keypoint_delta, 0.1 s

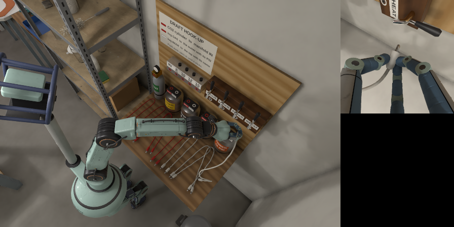R 321 913 409, 89 44 9, 45 -89 -11, 6, tips 0 -23 145, 6 1 146, -4 2 146. Base. Camera 1444, 0 87 49, 100 0 0

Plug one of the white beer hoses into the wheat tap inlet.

R508539509515489493521427498t500528484i463481463m536480463 B500500500
